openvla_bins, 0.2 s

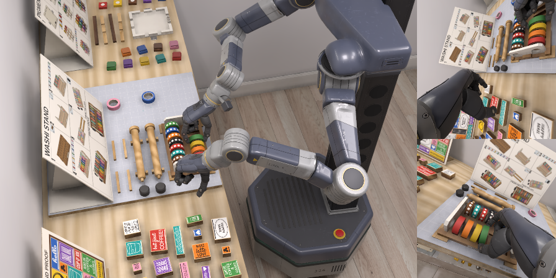R -41 0 1853, 1 81 58, -99 10 -12, 25, tips 14 19 124, 15 72 125, 7 45 63, -10 43 56, -22 42 51. L -53 134 1604, -17 82 54, 83 41 -37, 34, tips 15 -13 124, 15 -80 126, 6 -44 74, -10 -40 66, -21 -39 60. Base. Camera 1476, -2 -64 -77

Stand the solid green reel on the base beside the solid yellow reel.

129 130 128 127 131 125 26 128 128 128 128 128 128 128 128 128 128 128 128 128 128 128 128 128 128 128 128 128 90 128 128 128 128 128 128 128 128 128 128 128 128 128 128 128 128 128 128
